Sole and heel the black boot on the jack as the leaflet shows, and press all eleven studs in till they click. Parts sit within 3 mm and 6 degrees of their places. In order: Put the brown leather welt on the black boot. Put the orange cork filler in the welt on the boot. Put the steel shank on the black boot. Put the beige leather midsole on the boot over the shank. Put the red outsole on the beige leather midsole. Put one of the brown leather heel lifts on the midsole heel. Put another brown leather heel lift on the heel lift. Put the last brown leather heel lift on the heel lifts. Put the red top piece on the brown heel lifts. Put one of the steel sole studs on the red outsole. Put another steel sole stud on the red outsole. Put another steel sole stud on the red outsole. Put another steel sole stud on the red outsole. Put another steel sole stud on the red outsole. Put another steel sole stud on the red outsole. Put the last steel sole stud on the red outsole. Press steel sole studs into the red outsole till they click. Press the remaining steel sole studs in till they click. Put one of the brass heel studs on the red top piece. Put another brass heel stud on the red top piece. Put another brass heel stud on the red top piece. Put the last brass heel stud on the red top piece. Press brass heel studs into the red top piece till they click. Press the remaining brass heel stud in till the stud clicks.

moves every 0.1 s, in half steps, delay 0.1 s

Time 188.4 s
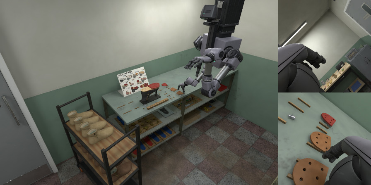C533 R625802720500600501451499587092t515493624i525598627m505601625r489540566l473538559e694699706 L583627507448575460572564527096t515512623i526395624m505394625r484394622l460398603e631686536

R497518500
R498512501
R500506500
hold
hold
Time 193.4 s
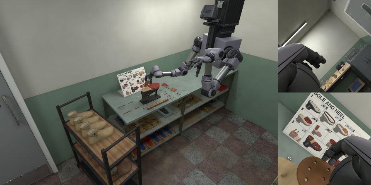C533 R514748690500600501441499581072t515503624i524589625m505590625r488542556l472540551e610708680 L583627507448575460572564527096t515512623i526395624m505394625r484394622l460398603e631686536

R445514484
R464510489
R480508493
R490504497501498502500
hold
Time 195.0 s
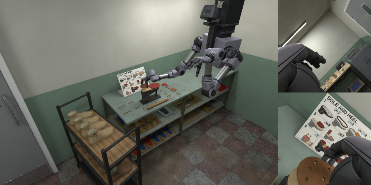C533 R506754680499600501440499580072t515503624i524589625m505590625r488542556l472540551e603704671 L583627507448575460572564527096t515512623i526395624m505394625r484394622l460398603e631686536

R502510499
hold
hold
R500500500
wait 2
R500504500
R500510500
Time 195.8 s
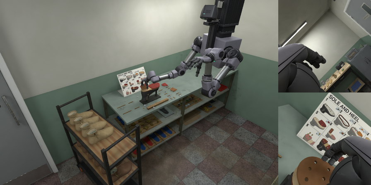C533 R506756678499600501440499580072t515503624i524589625m505590625r488542556l472540551e603704670 L583627507448575460572564527096t515512623i526395624m505394625r484394622l460398603e631686536

R500512500
R499512498
R502514499
R502498499
hold
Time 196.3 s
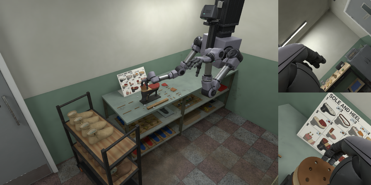C533 R506758679498600501440498580072t514502624i524588625m505590625r488542556l472540551e603704670 L583628507448575460572564527096t515512623i526395624m505394625r484394622l460398603e631686536

hold
hold
hold
Rt503521500r500501500l500501500
hold
hold
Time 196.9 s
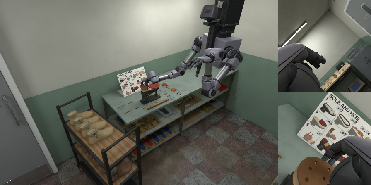C533 R506758679499600501440499580072t515503624i524589625m505590625r488542556l472540551e603704670 L583627507448575460572564527096t515512623i526395624m505394625r484394622l460398603e631686536

hold
R502502499
hold
R500502500
R497502500
R498502497
hold
R499502496
R502502496
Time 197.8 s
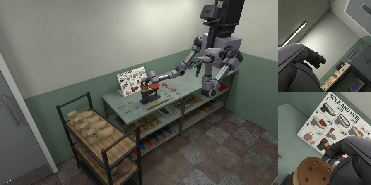C533 R506758679499600501440498580072t515503625i524588625m505590625r488543556l472540551e603704670 L583628507448575460572564527096t515512623i526395624m505394625r484394622l460398603e631686536

hold
R503502498
R502502499
hold
hold
R500502497
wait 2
R500504497
R500510497
R500514497502500499500
R502500499500500500500
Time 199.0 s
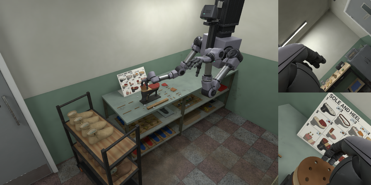C533 R506758679499600501440498580072t515503625i524589625m505590625r488543556l472540551e603704670 L583627507448575460572564527096t515512623i526395624m505394625r484394622l460398603e631686536

hold
hold
hold
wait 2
R499494496
R499488496
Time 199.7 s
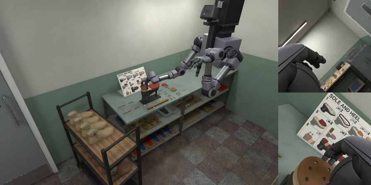C533 R506758679499600501440498580072t515503625i524589625m505590625r488543556l472540551e603704670 L583627507448575460572564527096t515512623i526395624m505394625r484394622l460398603e631686536

R500486497
R500488500t500520499i500489500
R500492503
hold
hold
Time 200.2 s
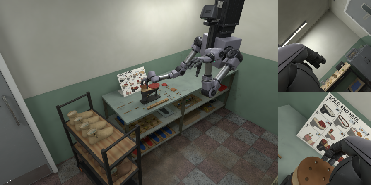C533 R507756678499600501440498580072t515503625i524589625m505590625r488543556l472540551e603704670 L583627507448575460572564527096t515512623i526395624m505394625r484394622l460398603e631686535

R500500500
R500500500502500499500
R499504498
R498508497500500497500
R500512497500500497500
R500512500
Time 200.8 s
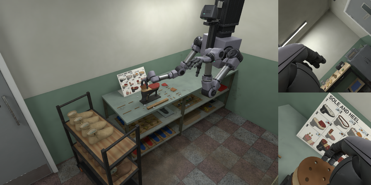C533 R506756678500600502440499580072t515503624i524589625m505590625r488543556l472540551e602703669 L583627507448575460572564527096t515512623i526395624m505394625r484394622l460398603e631686536

R500512500
R500512500
R500500500t502522500i500490500
hold
hold
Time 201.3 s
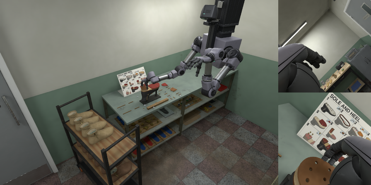C533 R506757678500600502440499580072t514502624i524588625m505589625r488543556l472540551e602703669 L583627507448575460572564527096t515512623i526395624m505394625r484394622l460398603e631686536

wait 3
R502500499
hold
hold
R501502502t503522500i500490500m499490499
hold
hold
R498504501
hold
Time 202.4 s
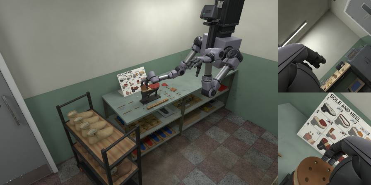C533 R506757678500600502440499580072t516502625i524588625m505589625r488543556l472540551e602703669 L583627507448575460572564527096t515512623i526395624m505394625r484394622l460398603e631686536

R497502500
R500502497
R502502496
hold
R504504499
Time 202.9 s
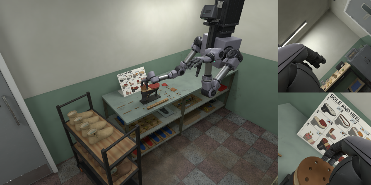C533 R506758678500600502440498580072t516502625i524588625m505589625r488543556l472540551e602703669 L583627507448575460572564527096t515512623i526395624m505394625r484394622l460398603e631686536

R503504500
R501502502t500521499i500490500m499490499
hold
R500502500
hold
hold
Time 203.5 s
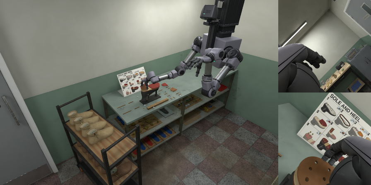C533 R506758678500600502440499580072t515502624i524588625m505589625r488543556l472540551e602703669 L583627507448575460572564527096t515512623i526395624m505394625r484394622l460398603e631686536

R500504500
R500508500
R502512499
R500500500
R503498500
hold
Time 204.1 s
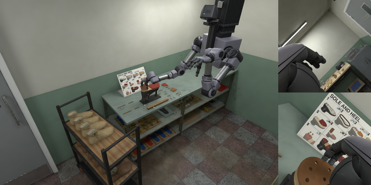C533 R506758678500600502440499580072t514502624i524588625m505589625r488543556l472540551e602703669 L583628507448575460572564527096t515512623i526395624m505394625r484394622l460398603e631686536

hold
R500502500
hold
Rt503522500i500491500m499491499
R502498499
R502494499
R500490500
R498490501
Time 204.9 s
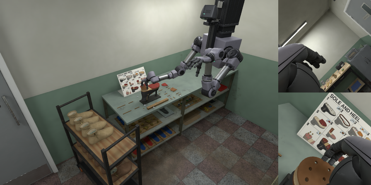C533 R506757678500600502440499580072t516502624i524588625m505589625r488543556l472540551e602703669 L583627507448575460572564527096t515512623i526395624m505394625r484394622l460398603e631686536

R500492500
hold
hold
hold
R498502501
R498506501t500521499i500490500m499490499
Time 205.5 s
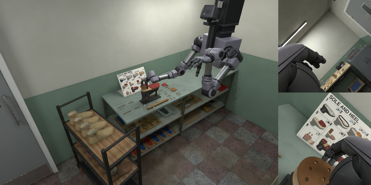C533 R506756678500600502440499580072t516502624i524588625m505589625r488543556l472540551e603703669 L583627507448575460572564527096t515512623i526395624m505394625r484394622l460398603e631686536

R500508503500498500500
R501510502
R501512502
R500512500
R500500500
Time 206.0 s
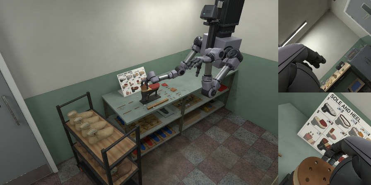C533 R506758678500600502439499579072t514502624i524588625m505589625r488543556l472540551e603703670 L583627507448575460572564527096t515512623i526395624m505394625r484394622l460398603e631686536

hold
Rt503522500i500491500m499490499
hold
hold
hold
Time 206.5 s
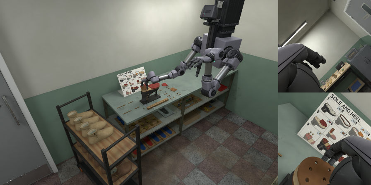C533 R506758678500600502439499579072t515502624i524588625m505589625r488543556l472540551e603703670 L583627507448575460572564527096t515512623i526395624m505394625r484394622l460398603e631686536

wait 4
R501502502
hold
R498504501
hold
R497502500
R499502496
R501500494
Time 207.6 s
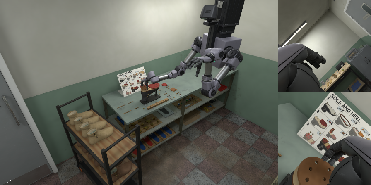C533 R506758679500600502439499579072t515502624i524588625m505589625r488543556l472540551e602703670 L583628507448575460572564527096t515512623i526395624m505394625r484394622l460398603e631686536

R502500496
R503502498
hold
R502502499
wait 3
R499502498
R499506498497500500500
R500510497
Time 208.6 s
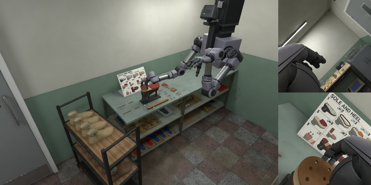C533 R506758679500600502439499579072t515503624i524589625m505590625r488543556l472540551e603703670 L583627507448575460572564527096t515512623i526395624m505394625r484394622l460398603e631686536

R500500500500500500500
R502498499
R500500497
hold
Rt501520499i500489500m499489499
hold
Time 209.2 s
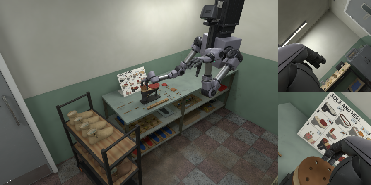C533 R506758679500600502439499579072t515503624i524589625m505590625r488543556l472540551e602703670 L583627507448575460572564527096t515512623i526395624m505394625r484394622l460398603e631686536

hold
R500496497
R500492497
R502488499
R500488503i500490500m499489499
R498492501
hold
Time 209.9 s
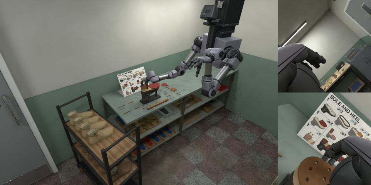C533 R506756678500600501439499579072t515503624i524589625m505590625r488543556l472540551e603704670 L583627507448575460572564527096t515512623i526395624m505394625r484394622l460398603e631686535

R500498500
hold
hold
R500504500
R500508500499500498500
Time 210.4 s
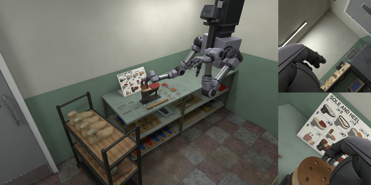C533 R506755678500600501439499579072t515503624i524589625m505590625r488543556l472540551e603703670 L583627507448575460572564527096t515512623i526395624m505394625r484394622l460398603e631686536

R500510500
R500510500
R500512500
R500512500
R500500500t502521500i500490501m499490500
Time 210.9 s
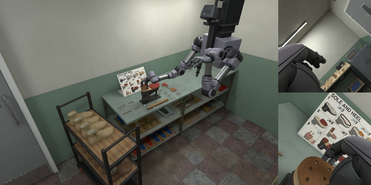C533 R506758678501600501439500579072t515502624i524588625m505590625r488543556l472540551e602703670 L583627507448575460572564527096t515512623i526395624m505394625r484394622l460398603e631686536

Ri500491500m499490500
Ri500490500m499490499
Ri500489500m499489499
hold
Ri500490500m499489499
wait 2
Ri500490500m499489499
R502502499i500490500m499489499
R503502500i500490500m499489499
Ri500489500m499489499
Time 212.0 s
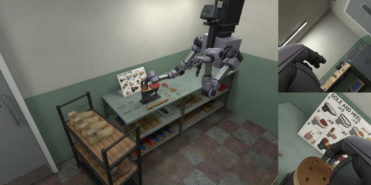C533 R506758678501600501439500579072t515503624i524589625m505590625r488543556l472540551e602703670 L583627507448575460572564527096t515512623i526395624m505394625r484394622l460398603e631686536

R500502500i500489500m499489499
R497502500i500489500m499489499
R499502498t501520500i500490500m499489499
R499502496i500490500m499489499
Ri500490500m499489499
R502502496i500490500m499489499
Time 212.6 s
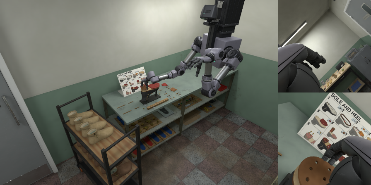C533 R506758678501600501439500579072t515503625i524589625m505590625r488543556l472540551e602703670 L583627507448575460572564527096t515512623i526395624m505394625r484394622l460398603e631686536

R503502498i500490500m499489499
R504502499i500490500m499489499
R503502500i500489500m499489499
R502502499i500489500m499489499
Ri500489500m499489499
R500502497i500489500m499489499
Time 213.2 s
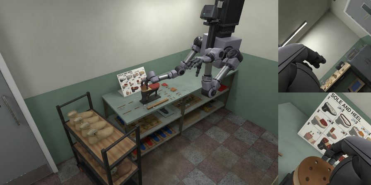C533 R506758678501600501439500579072t515503625i524589625m505590625r488543556l472540551e602703670 L583627507448575460572564527096t515512623i526395624m505394625r484394622l460398603e631686536

Ri500489500m499489499
Ri500489500m499489499
Ri500489500m499489499
Ri500489500m499489499
R502506499i500489500m499489499
R502510499i500489500m499489499
R502514499i500489500m499489499
R502500499i500490500m499489499
Ri500490500m499489499
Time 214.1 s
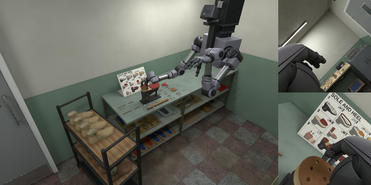C533 R506759679501600501439500579072t514503625i524589625m505590626r488543556l472540551e602703670 L583628507448575460572564527096t515512623i526395624m505394625r484394622l460398603e631686536

Ri500489500m499488499
Ri500489500m499488499
Ri500489500m499488499
Ri500489500m499488499
R500498497i500489500m499488499
R500492497i500489500m499488499
R500488497i500489500m499488499
R500486497i500489500m499488499
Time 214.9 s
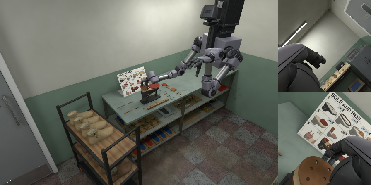C533 R506758679501600501439500579072t515503625i524589625m505590626r488543556l472540551e602703670 L583627507448575460572564527096t515512623i526395624m505394625r484394622l460398603e631686536

R500488500i500489500m499489499
R498492501i500489500m499489499
Ri500489500m499489499
Ri500490500m499489499
Ri500490500m499489499
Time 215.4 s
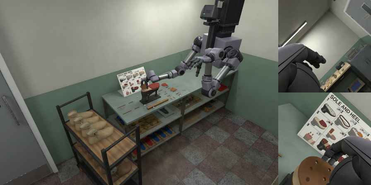C533 R506755678501600501439500579072t515503625i524589625m505590626r488543556l472540551e602703670 L583627507448575460572564527096t515512623i526395624m505394625r484394622l460398603e631686536

Ri500489500m499489499
R498504501502502499500i500489500m499489499
R500508503503502498500i500489500m499489499
R498512501503502498500i500490500m499489499
R498512501503502498500i500490500m499489499
R498510501i500489500m499489498
